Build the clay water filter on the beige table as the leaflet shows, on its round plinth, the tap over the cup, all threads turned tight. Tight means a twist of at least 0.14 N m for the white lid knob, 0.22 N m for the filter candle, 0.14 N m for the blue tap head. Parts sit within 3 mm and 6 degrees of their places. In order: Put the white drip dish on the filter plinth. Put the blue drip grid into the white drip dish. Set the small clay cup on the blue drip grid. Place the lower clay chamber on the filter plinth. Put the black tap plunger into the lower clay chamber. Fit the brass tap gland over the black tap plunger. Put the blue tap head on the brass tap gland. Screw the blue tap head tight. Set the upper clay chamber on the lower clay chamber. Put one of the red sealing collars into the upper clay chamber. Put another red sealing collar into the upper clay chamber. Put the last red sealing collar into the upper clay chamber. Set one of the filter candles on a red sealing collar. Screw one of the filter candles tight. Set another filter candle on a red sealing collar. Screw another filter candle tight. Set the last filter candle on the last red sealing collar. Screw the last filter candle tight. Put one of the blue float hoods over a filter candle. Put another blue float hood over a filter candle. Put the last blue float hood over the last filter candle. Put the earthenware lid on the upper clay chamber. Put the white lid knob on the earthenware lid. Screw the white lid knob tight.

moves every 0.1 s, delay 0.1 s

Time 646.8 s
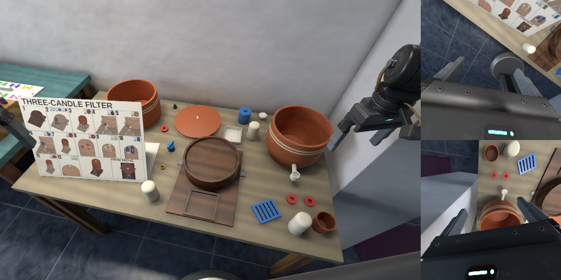C550 R593605331500600500401500484110e640521295 L393586312500600500599500516110e366501258 E491550

hold
R495494502500499500500
R488485505500498500500
R477472509500495500500
R468461513500490500500
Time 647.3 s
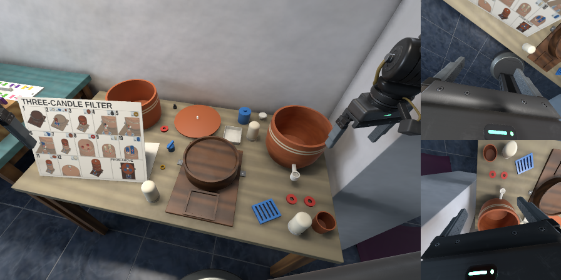C550 R590601332500600500402500482110e638519296 L393586312500600500599500516110e366501259 E491550

R462455515500487500500
R460452516500486500500e463461512
R460452516500485500500e458456506
R461453515500486500500e457456502
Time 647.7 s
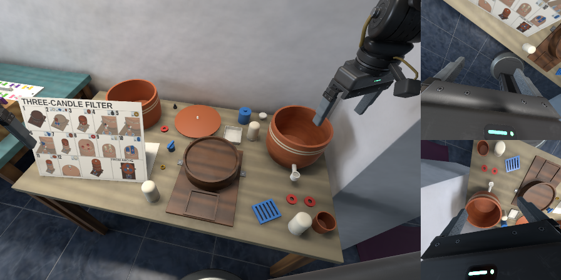C550 R576583338500600500406500465110e626506301 L393586312500600500599500516110e366501259 E491550

R467461513500489500500e463467500
R475470510500493500500e472478501
R486483506
R495492503
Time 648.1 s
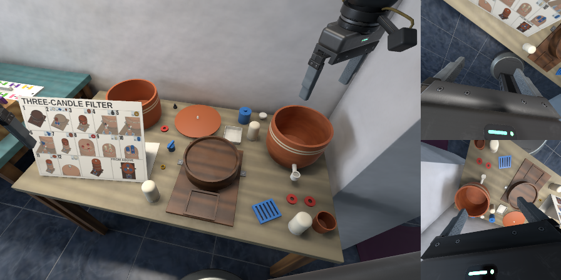C550 R564569343501600500412501453110e612492302 L393586313500600500599500516110e366501259 E491550

hold
hold
hold
B500500501
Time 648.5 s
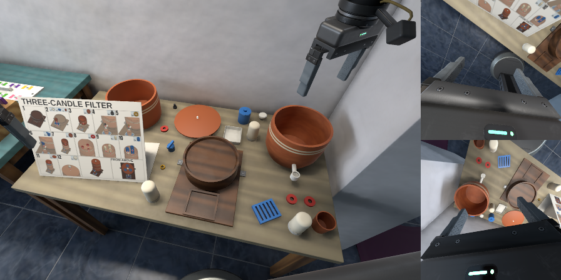C550 R563568343500600500412500453110e609490302 L393586312500600500599500516110e366501258 E491550

B500500507
B500500518
B500500530
R498499500 L498500499 B500500542
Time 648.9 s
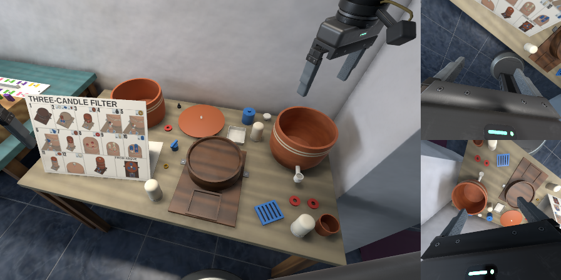C550 R563568343500600500412500453110e610491301 L393586312500600500599500516110e366501260 E491550

R497499500 B500500551
L498500498 B500500560
R499500500 B500500567
B500500572
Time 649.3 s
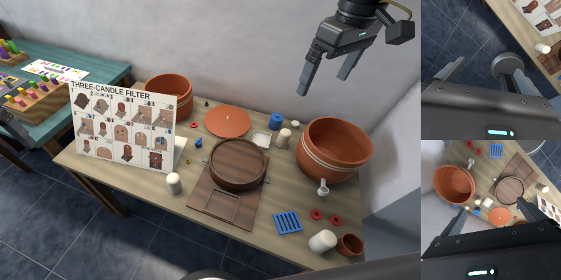C550 R563568343500600500412500453110e611490300 L393586312500600500599500516110e367501262 E491550

B500500576
B500500577
B500500577
B500500575
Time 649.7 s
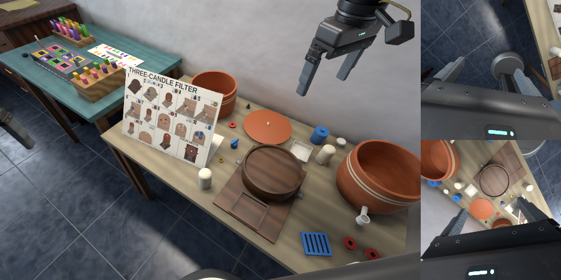C550 R563568344501600500412500453110e612490299 L393586312500600500599500516110e367501262 E491550

R500500499 B500500571
B500500565
B500500557
R501500500 B500500549
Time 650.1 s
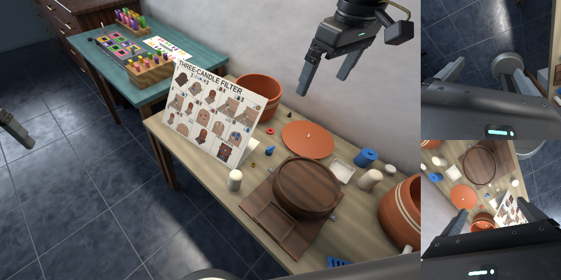C550 R562568343501600500412500453110e611490300 L393586312500600500599500516110e367501261 E491550

B500500539
R502500500 L501500501 B500500527
B500500515
R503500499 L502499501 B501500505
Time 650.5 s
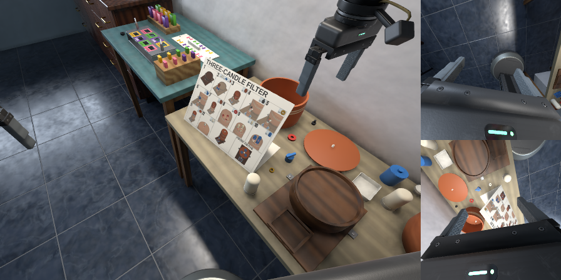C550 R563568344501600500412501453110e610490302 L393586312500600500599500516110e366501259 E491550

L502499501 B507500500
R501500500 B517500499
B527500500
B536500500
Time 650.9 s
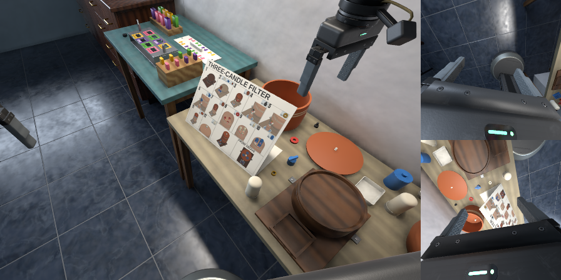C550 R563567344500600500412500453110e609491302 L393585313500600501599500516110e366501258 E491550

B545500500
B551500499
B557500499
B562500500
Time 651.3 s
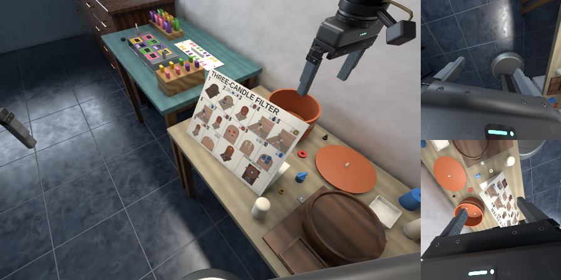C550 R563568343500600500412500453110e610491299 L393586313500600500599500516110e366501256 E491550

B565500500
B567500500
B568500500
B567500500
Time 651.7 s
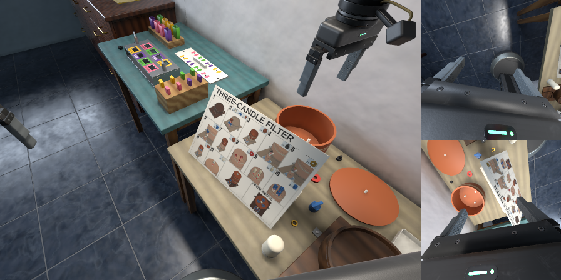C550 R563568343500600500412500453110e610491299 L393586313500600500599500516110e367501255 E491550

B565500500
B560500500
B554500500
B549500499
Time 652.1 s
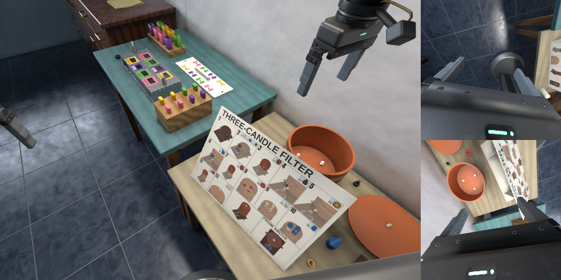C551 R563568343500600500412500453110e610490299 L393586312500600500599500516110e366501255 E491550

B540500499
B532500500
B523500500
B513500500
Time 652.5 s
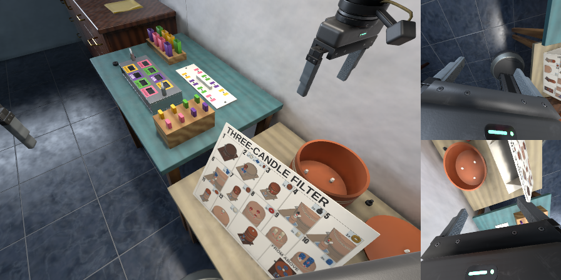C551 R563568343500600500412500453110e610490300 L393586312500600500599500516110e366501256 E491550

hold
B500500496
B499500490
B500500483
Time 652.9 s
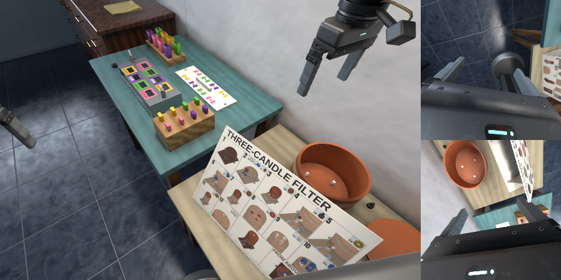C550 R563567343501600500412500453110e609491303 L393586313500600500599500516110e366501258 E491550

B500500477
R501501501 B500500471
L501500500 B500500466
B500500461
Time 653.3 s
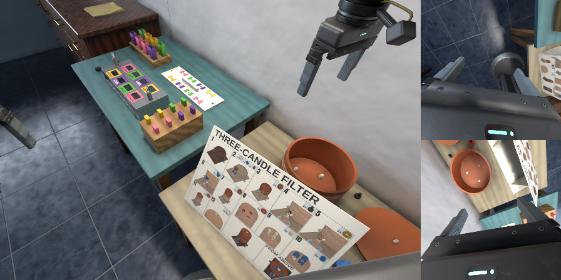C550 R563568343501600500412500453110e609491303 L393586312500600500599500516110e365501256 E491550

B500500456
R501500500 L501500501 B500500451
B500500445
B500500440
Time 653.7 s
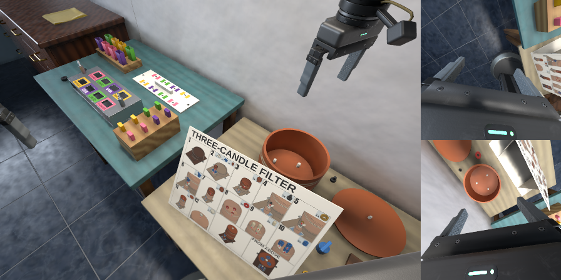C550 R563568343501600500412500453110e608491304 L393586313500600500599500516110e365501256 E491550

B500500436
B500500433
R501500499 B500500429
B500500427
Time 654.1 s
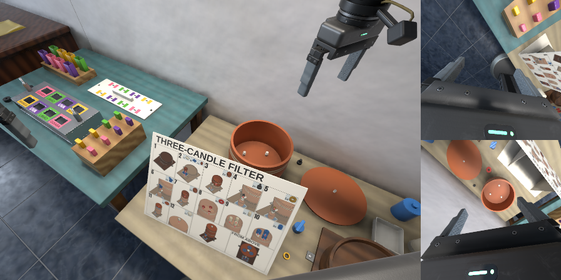C550 R563568343500600500412500453110e608491305 L393586313500600500599500516110e365501255 E491550

B500500424
B500500421
L501499500 B500500419
B500500417
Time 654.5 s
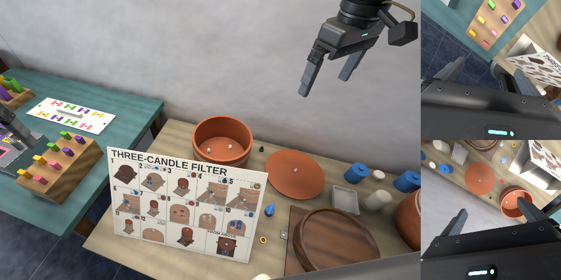C550 R563568343500600500412500453110e608491305 L393586313500600500599500516110e365501255 E491550

B500500415
B500500415
B500500415
B500500415
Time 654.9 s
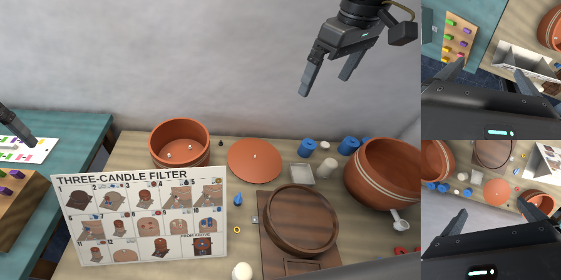C550 R563568343500600500412500453110e607491305 L393586313500600500599500516110e365501254 E491550

B500500415
B500500417
B500500419
B500500420
